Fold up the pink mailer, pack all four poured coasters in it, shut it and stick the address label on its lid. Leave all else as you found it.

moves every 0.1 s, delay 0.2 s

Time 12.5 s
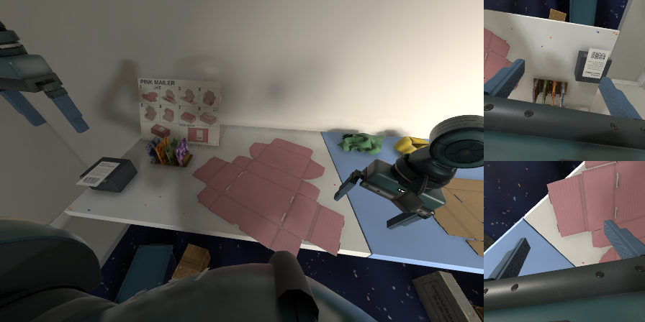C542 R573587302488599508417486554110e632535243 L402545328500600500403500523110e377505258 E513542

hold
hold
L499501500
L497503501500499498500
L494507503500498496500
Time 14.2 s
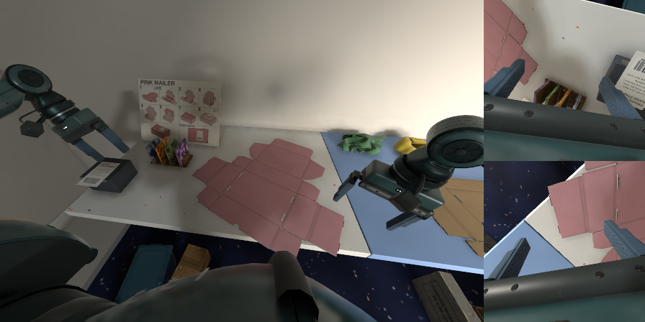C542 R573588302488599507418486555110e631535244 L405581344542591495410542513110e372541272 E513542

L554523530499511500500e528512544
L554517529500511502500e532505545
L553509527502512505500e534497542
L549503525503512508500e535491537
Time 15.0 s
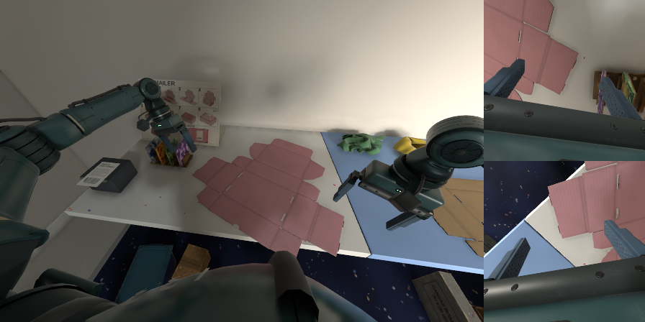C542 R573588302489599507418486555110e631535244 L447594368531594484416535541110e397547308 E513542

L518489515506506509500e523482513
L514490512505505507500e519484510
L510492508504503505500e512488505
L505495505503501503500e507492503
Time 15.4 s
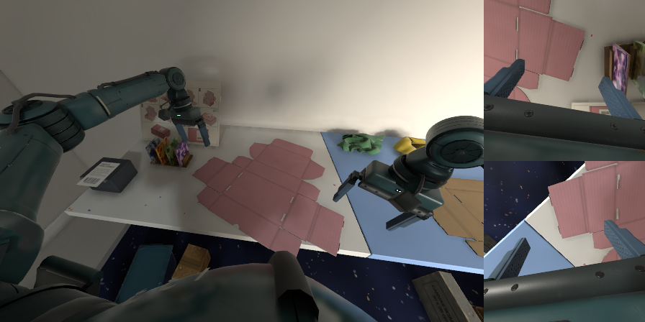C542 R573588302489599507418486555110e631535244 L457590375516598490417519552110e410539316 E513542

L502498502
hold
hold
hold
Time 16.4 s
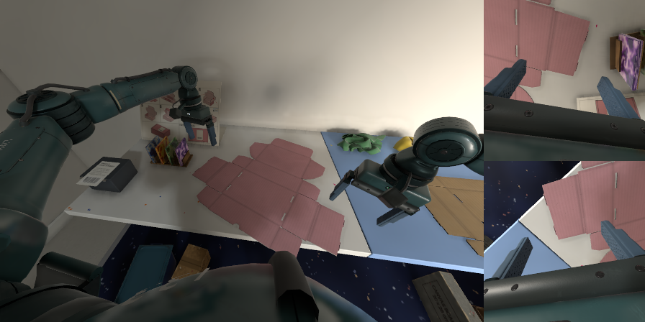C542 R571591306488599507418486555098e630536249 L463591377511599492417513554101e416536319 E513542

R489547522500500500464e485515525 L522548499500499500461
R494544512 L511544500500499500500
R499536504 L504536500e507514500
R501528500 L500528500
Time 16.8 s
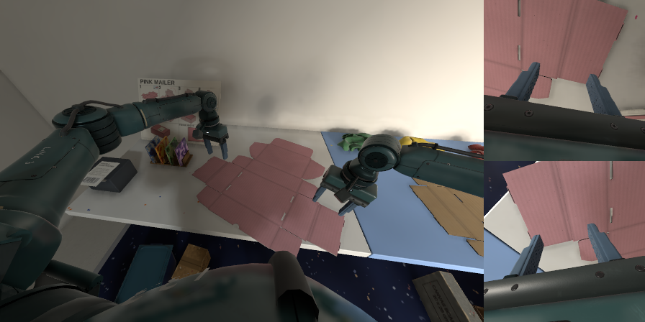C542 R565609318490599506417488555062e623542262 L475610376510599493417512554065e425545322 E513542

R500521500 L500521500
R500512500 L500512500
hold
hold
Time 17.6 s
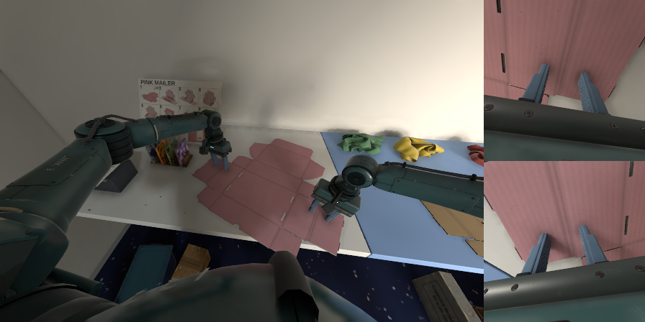C542 R565622320490599506417488555044e621548265 L476623377510599494417511554044e427551322 E513542

R505503515500493501500 L491503492499493499500
R506503518500492501500 L491503490499492499500
R506503520501491500500 L491503490499491500500
R506503520501491500500 L491503489499491501500
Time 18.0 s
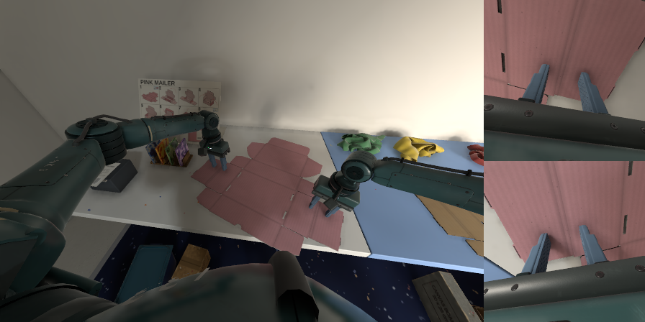C542 R566621324490599506413488549044e620548267 L474623375510599495413512548044e423550321 E513542

R506502521500491500500 L491503489499491500500
R504503521501491501500 L491503489499491500500
R503502521501491501500 L491503488499491500500
R503503520501491501500 L492503488499491500500
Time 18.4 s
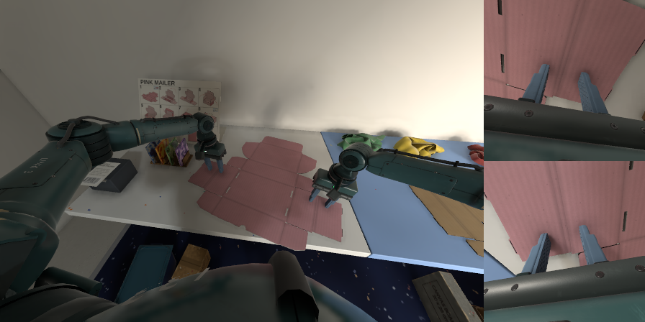C542 R569621331489599504408489538044e616548270 L471623370511599497408511536044e417550319 E513542

R503503520501491500500 L493503488499491500500
R502503520501491500500 L494503489499492500500e489496495
R500503518501492501500 L495503490499493499500
R500502514501494501500 L496503492499494499500
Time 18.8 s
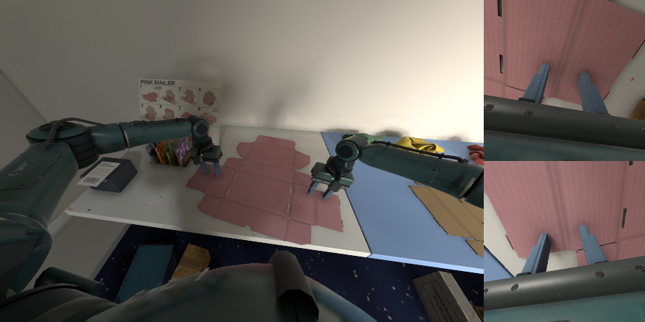C542 R570621339489599502404489526044e612549275 L468623366511599498404511524044e411549316 E513542

R500502510501496500500 L497503494499495500500
R500502507501497500500 L498503495499497500500
L499503497499498500500
R500502502500499501500
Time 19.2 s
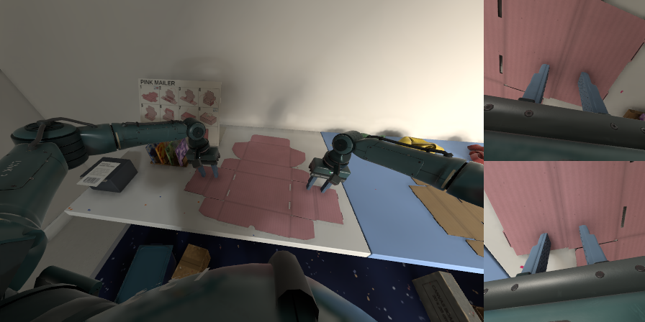C542 R571621345489599502402489517044e608550279 L466623363512599499402512516044e408548315 E513542

hold
hold
R500493501e501494500 L501492501
R499485504e500490501 L504482505499501500500
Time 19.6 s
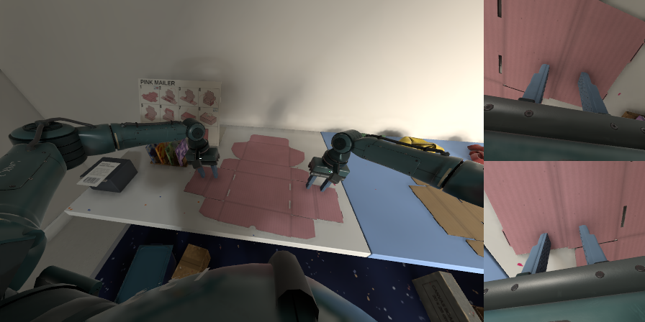C542 R571621346488599502402488515044e608550279 L466623362511599499402511514044e407548314 E513542

R495482515501503500500e491491509 L514481519500503499500
R492488527500506500500e479497516 L524490532500504499500
R491497531500506500500e472501521 L528497537499505500500
R492504526500504500500 L526501535500505500500
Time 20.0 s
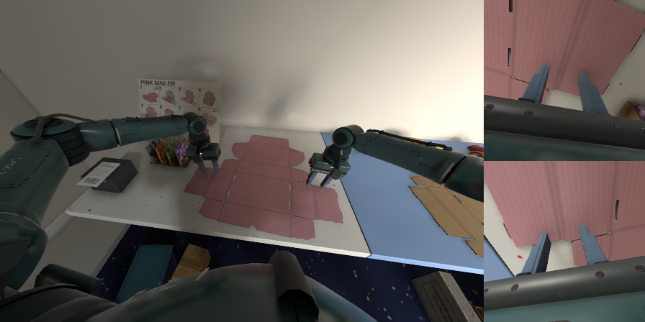C542 R570617349488599503402488517044e606548281 L469618366512599498402512516044e410547316 E513542

R495510515500502500500 L518508523
R498513507 L510515513500501500500
R499515503501501500500 L504518506
R499514502 L502516503
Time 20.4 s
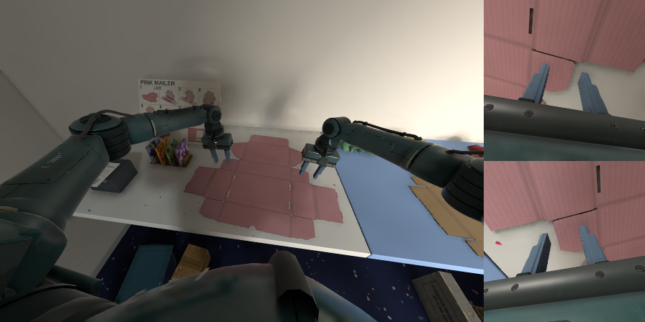C542 R567618359488599502403488523044e596550288 L479619379512599497403512522044e428549322 E513542

R500509501 L501510501
hold
hold
R499503501
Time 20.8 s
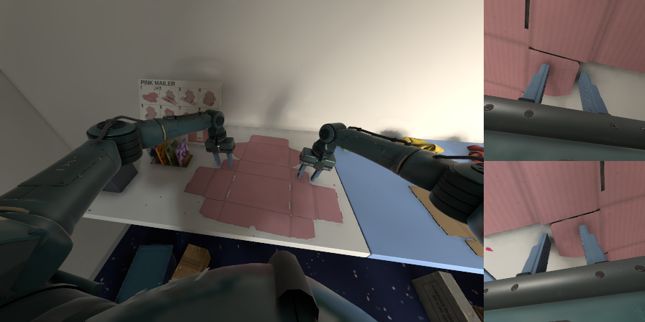C542 R567623360488599504404488524044e594552289 L480624381511599497403512522044e432552323 E513542

R497503501 L503504500
R494503502 L506504499
R491503503 L509504499500501499500
R489502503 L511504498
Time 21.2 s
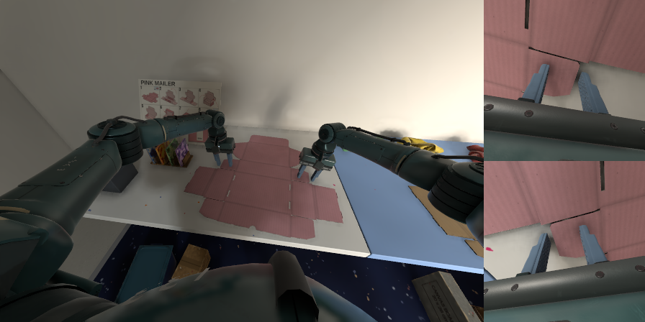C542 R566623360489599503404488524044e594552289 L480624381511599497403511522045e433552323 E513542

R490502502 L511503498
R492499502 L509500497
R492496502 L509497497
R492492502 L510494497
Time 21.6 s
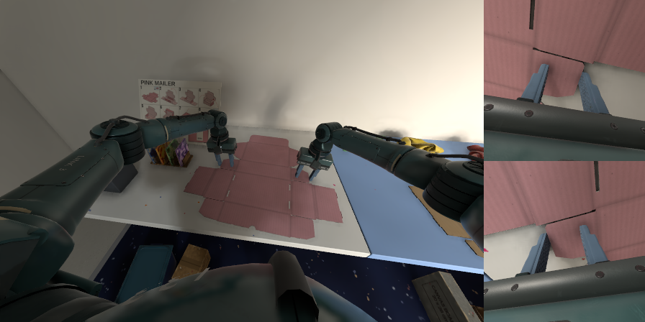C542 R565623361490599503404490524045e592552290 L481624381509600498403510522046e434552323 E513542

R491489501 L510490497
R489488501 L511487497
R488487501 L512486497
R485484502 L514484496
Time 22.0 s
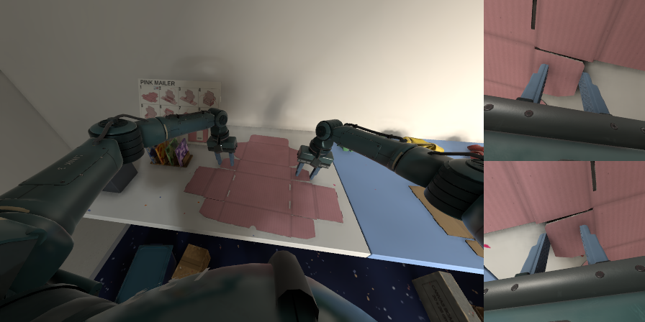C542 R565620361491600503404490524046e592551289 L481622380509600498403509522047e433551323 E513542

R482483503 L517484495
R479484504501499505500 L520484494499501495500
R477486504501499507500e496493503 L523486493498501493500
R474488505502499510500 L526488492497501490500e500496500
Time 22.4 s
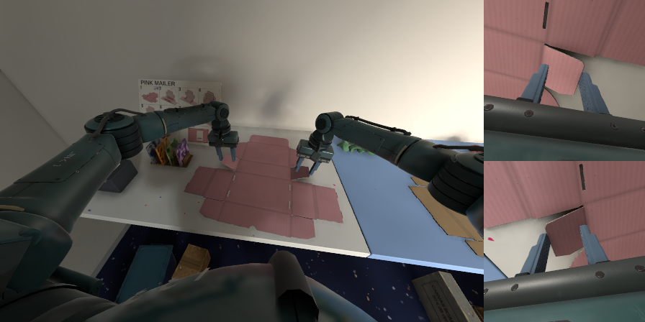C542 R562613362491600503404490524046e592548290 L484615380509600498403509522047e434548324 E513542

R472492505503499513500 L528492492496501487500
R471497506503499515500 L528498492496501486500
R473503505503500516500 L527504492495501485500
R474509505503500517500 L525510492495500484500
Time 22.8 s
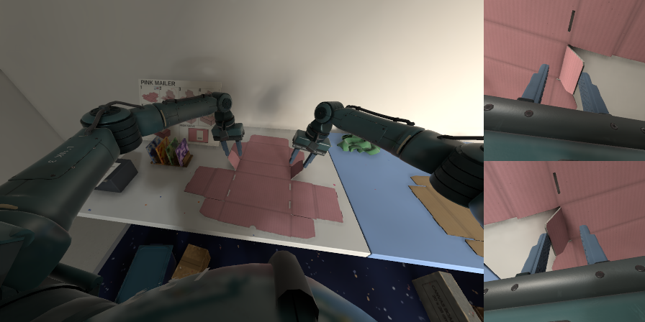C542 R554605364480598506405479523044e591545291 L492607379520598496405520522045e434545325 E513542

R478516504502500516500 L522517493495500484500
R482526503 L517527494
R483528505500500502500 L516529496498500498500
R485521503 L514521496500500501500
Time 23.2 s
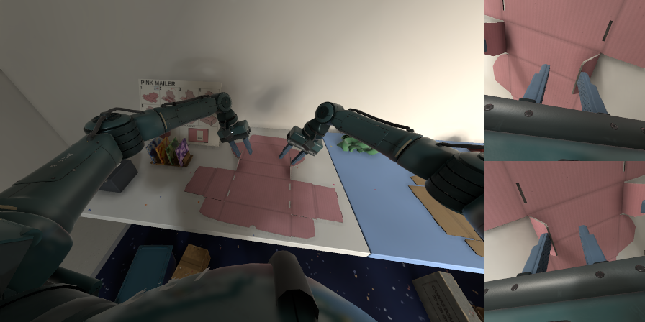C542 R544605366460591510412459522044e591550291 L502606376540591492411541521044e433550324 E513542

R489519502 L511520497
R493517502 L508517499
R495513502 L505513499
R497507501 L503507499
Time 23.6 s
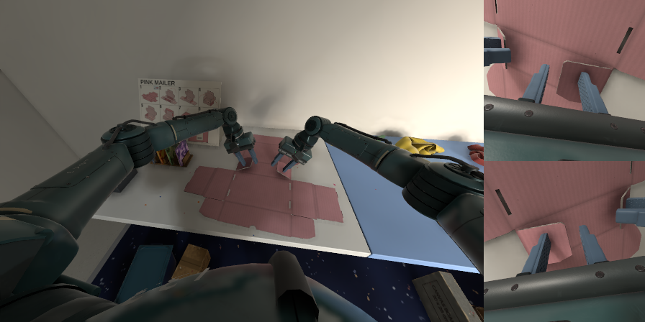C542 R538615367459590510412457522044e586556292 L508617374541591490412542520044e438555323 E513542

R499502500500500499500 L502503499
R501496500500499498500 L499498500500500502500
R505489499499500496500e503488502 L496490501501500504500e498488502
R511483498498500492500e502481502 L489483502502500508500
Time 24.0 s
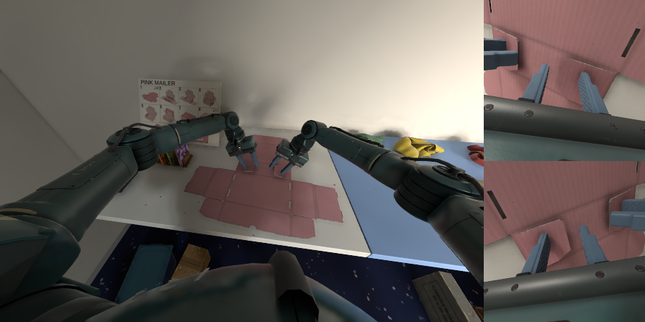C542 R537618367460591510412458522044e584557292 L509620374540591491411542520045e440557323 E513542

R516482496497500488500 L483482504503500511500
R521488495497500486500 L479488505503500514500
R525494494496500485500 L476494506504500515500
R525498494497500488500 L476498506503500513500
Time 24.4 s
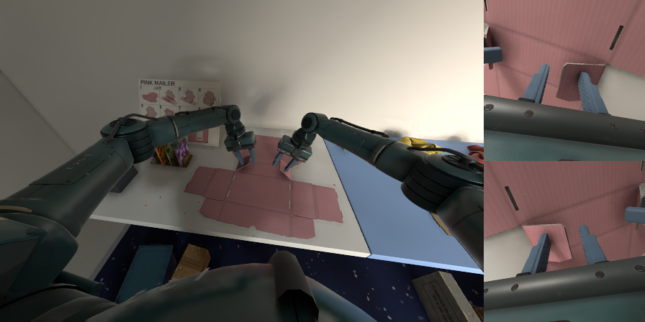C542 R541613366470595508408469522044e584551293 L505614375530595493407531521044e439551324 E513542

R521500492498500492500 L477500504502500509500
R513501482499500496500 L480501490
R504501468499500498500e531494486 L482501473
R501501455e538493480 L479501461e455494491
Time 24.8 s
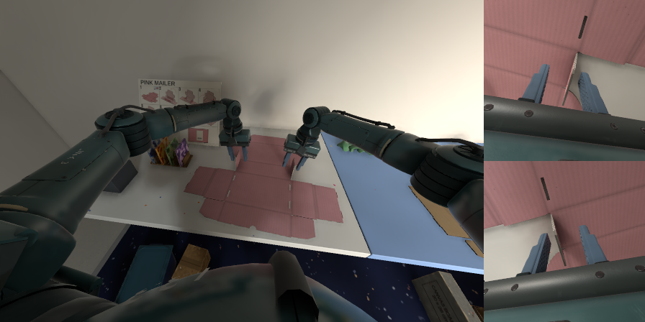C542 R551611363487599504404486523044e586547293 L495613377513599497403513522044e438546324 E513542

R501502447e540495476 L475501455500500500500
R504503444e539496473 L471502451
R506504443 L469503451500500500500
R506504444 L469504453
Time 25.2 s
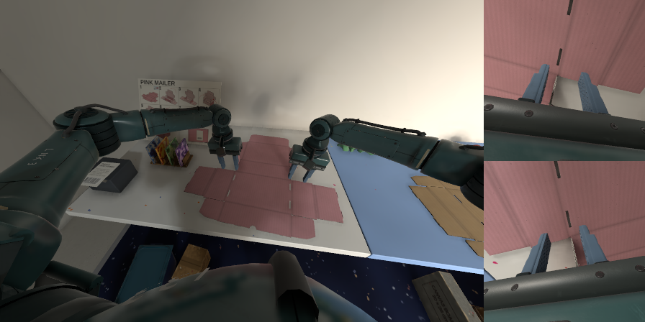C542 R552611346489599504404488523044e602544285 L486613362512599497403512522044e421544321 E513542

R505506446 L471506455
R504510452 L475510459e470498479
R502511460 L480512466e477501482
R501511473 L488511477e485501488
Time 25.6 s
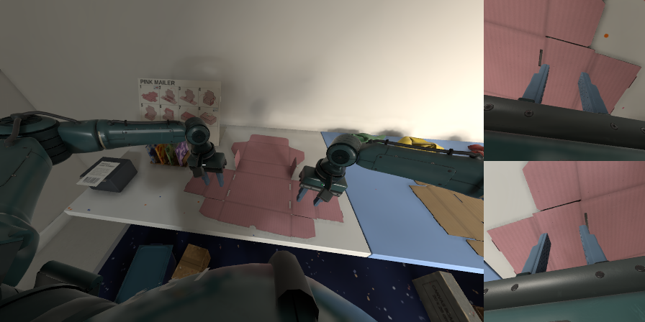C542 R554613323489599504404488523044e616544272 L474614342512599498403512522044e402544311 E513542

R501510485 L493510487e494504494
R500505495 L497505495
hold
hold
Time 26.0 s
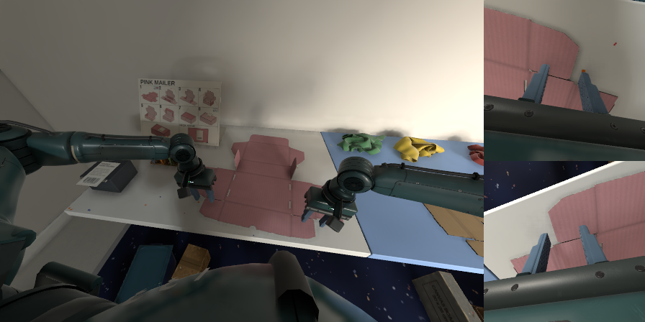C542 R555617310489599504404488523044e620546266 L468619331512599497403512522044e395545305 E513542

hold
R500506500 L500505501
R500512500 L501511501
R499513500 L501512500
R498509501 L502510499
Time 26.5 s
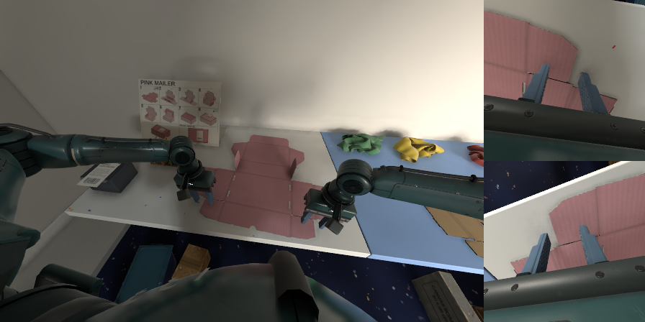C542 R555619310489599503404488523044e620546266 L467621331512599497403512522044e394546305 E513542

R497505501 L503506499
R496503501 L505504499
R493503501500500501500 L507504498
R490503502 L510504497
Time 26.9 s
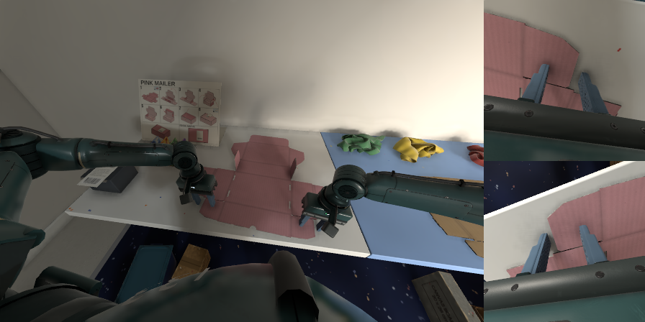C542 R554623310489599503403489524044e619548267 L468624331511599497403511522045e396547306 E513542

R489503502 L511503497
R490502502 L511503497
R494500501 L508500498
R494497501 L508497498
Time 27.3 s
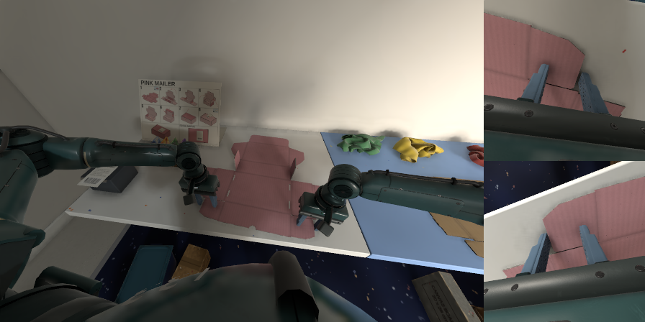C542 R552623311490599503403489524045e618549269 L470624330510600498403510522046e398548308 E513542

R493493501 L508493498
R492489501 L507490498
R491487501 L508488497
R490486502 L510486497
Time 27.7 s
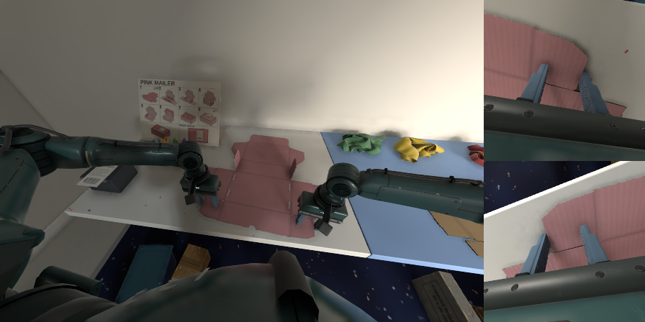C542 R552622311491600502403490524046e617548269 L470623330509600497403509522047e398547308 E513542

R487484502 L512484496
R484483503e495492507 L515484496
R481484504501499505500e495492507 L518484495499501495500e505494504
R478485505501499507500 L521485494498501493500e505494504
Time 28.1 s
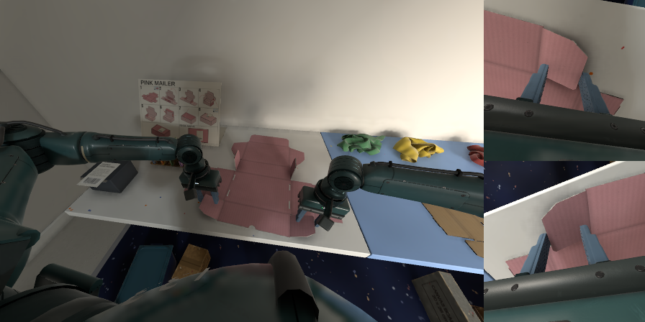C542 R551616311491600503403490524046e617546270 L472617330509600498403509522047e398545308 E513542

R475487505502499511500 L525488493498501490500
R473491506503500514500 L526492492497500487500
R473497506504500516500 L527497492496500484500
R473503506503499516500 L527503492495501484500
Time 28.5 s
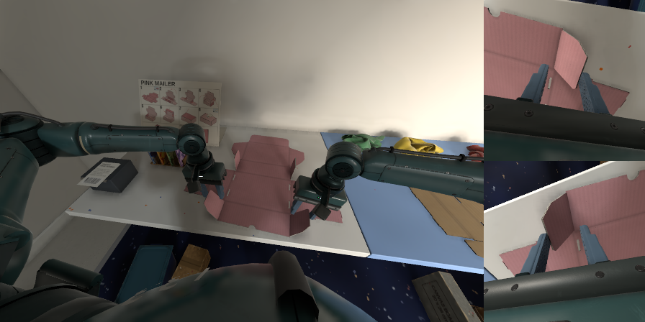C542 R544607313485599504404485524045e616542273 L478609329514599497404515522046e400542310 E513542

R475510505503499517500 L525510492494501483500
R478516505503500517500 L523517493494500484500
R482527504501500509500 L517528494
R483529505500500502500 L517530496499500497500
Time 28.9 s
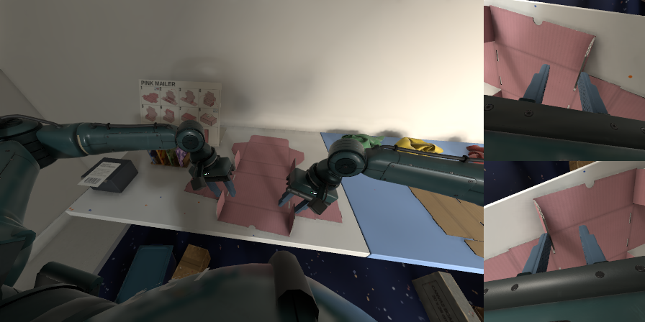C542 R534603316465593510409463522042e616545272 L489605327535593493409536522043e399544310 E513542

R486521503 L514522497501500500500
R489518502 L511519497e512505507
R492517502 L508516498500500500500
R495513501 L505512499
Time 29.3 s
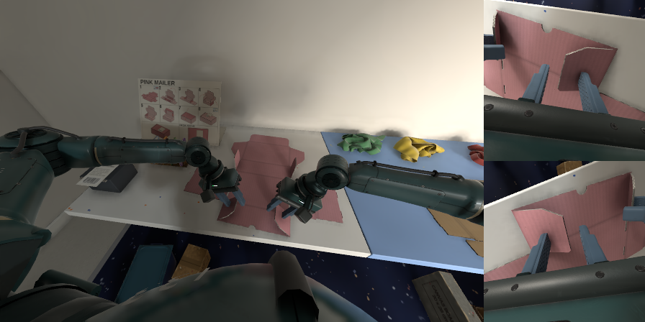C542 R527614317459591510412458522044e613552274 L495615324541591490412542520044e403551311 E513542

R497507500 L503507500
R498503500500500500500 L502503500
R501497500499500498500 L499497500500500501500
R504489499499500496500e501487503 L496490501501500503500
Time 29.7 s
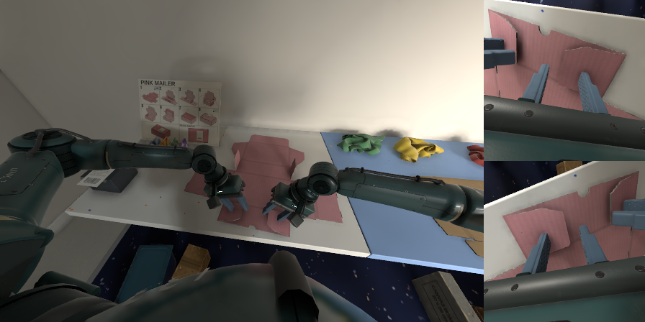C542 R525619318459591510412458521044e611555275 L497620324540591491411541521045e405552313 E513542

R510483497499500492500 L490484503502500508500
R516482496498500488500 L484482505503500512500
R521488495496500486500 L479487505504500514500
R525494495496500485500 L475494506504500515500
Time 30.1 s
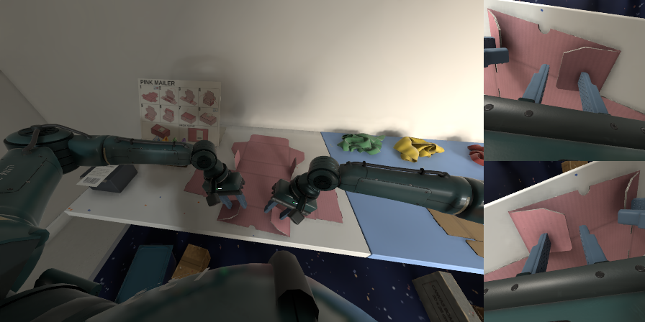C542 R527614317465593509409464522044e611550276 L495616324534594492409535521044e405549313 E513542

R525498494497500488500 L475499506503500512500
R523500497498500492500 L478501508502500509500
R520501511499500496500 L488501518
R518501526 L496500531e506496504
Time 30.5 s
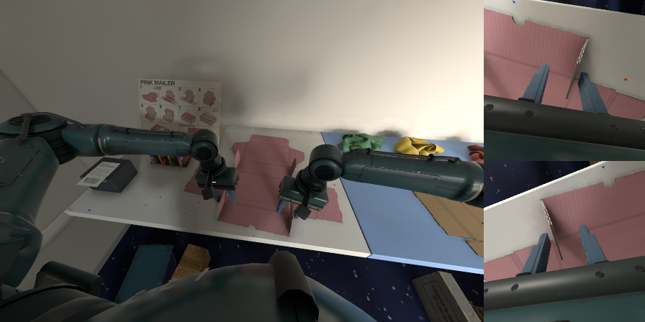C542 R537611314484599504404484523044e610544277 L486612326516599497404516523044e405544313 E513542

R526502531 L491501540
R536503528 L480502542
R547503521e514497486 L468503539
R552504513 L459505534e486500491
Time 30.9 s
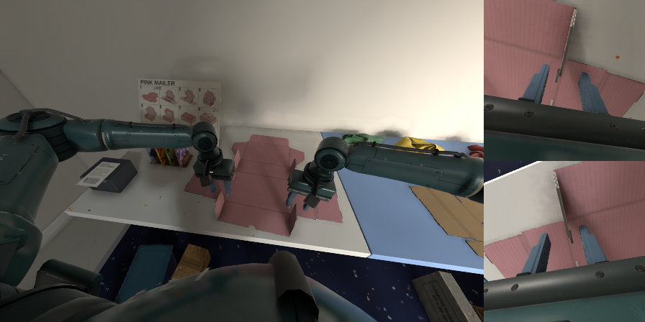C542 R546611322488599503404487524044e612544276 L481613338512599497403512523044e406543314 E513542

R553506506 L455507529
R549508501 L457507523500500500500
R541511497 L463510516
R530509497 L472509511
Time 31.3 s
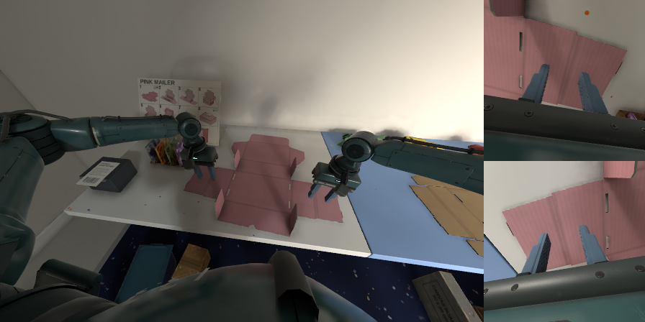C542 R567612328488599503404487524044e619543269 L465614353512599497403512523044e400543310 E513542

R516506498 L484506506
hold
hold
hold
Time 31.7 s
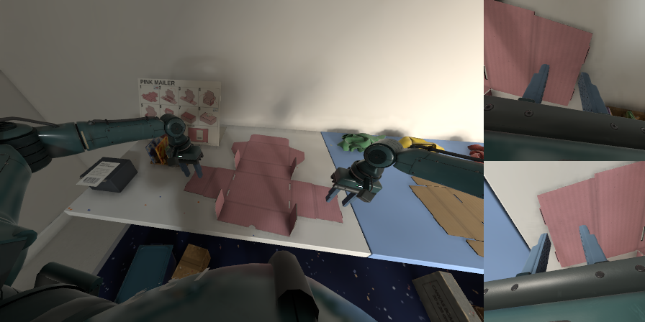C542 R580616327488599503404487524044e623545262 L452618358512599497403512523044e396544307 E513542

hold
hold
L501500499
hold
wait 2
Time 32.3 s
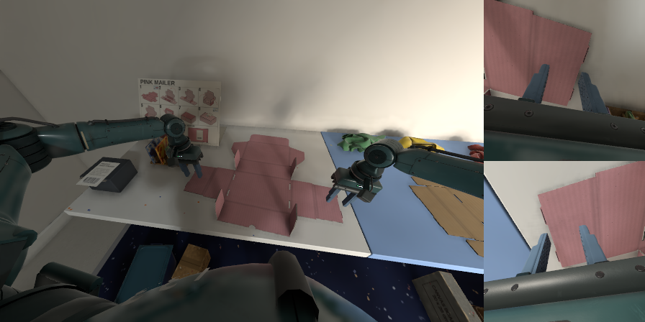C542 R580616327488599503404487524044e623544262 L452618358512599497403512523044e396544307 E513542

R504504499 L496504501
R508509498 L492509502
R507512498 L493512502
R503511499 L497511501
R500510500 L501510500
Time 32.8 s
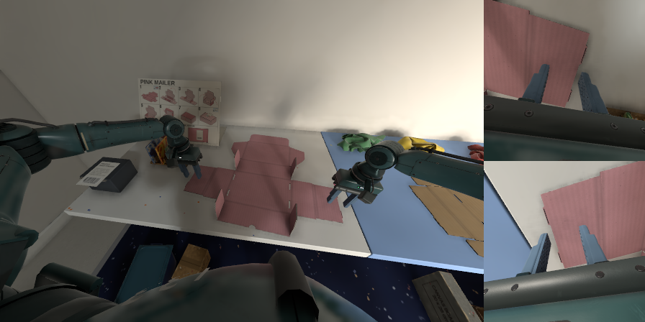C542 R582618327488599503404487524044e623545261 L451619358512599497403512523044e396545307 E513542

R498508501 L502508499
R497506501 L503506499
R496504501 L504505499
R493504501 L507505499
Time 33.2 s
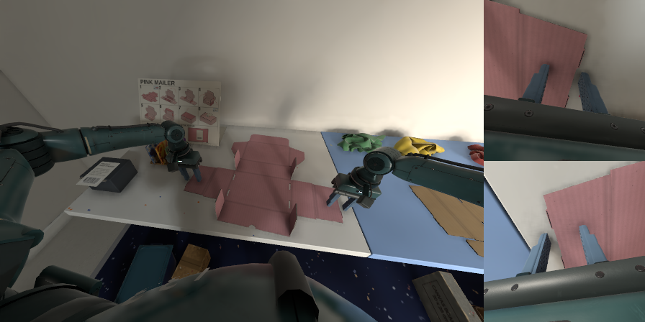C542 R583622327488599503404488524044e623547262 L450623358511599497403512523044e396547307 E513542

R490504502 L510504498
R489504502 L513504497
R490503502 L512503497
R491500502 L509500498
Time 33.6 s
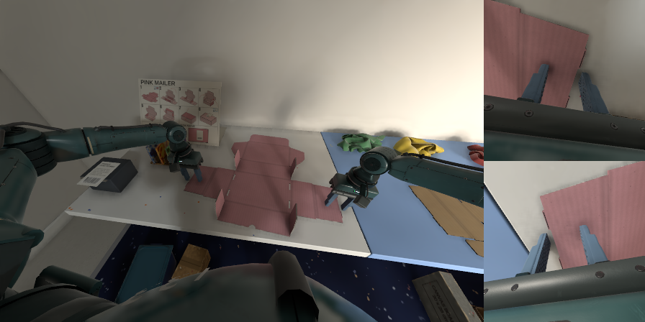C542 R581622328489599503404489524045e622547263 L451624358510599498403510522046e398547308 E513542

R492496501 L507497498
R492492501 L507493498e500495500
R492489502 L508489498e500492501
R491487502 L509486498e500493501
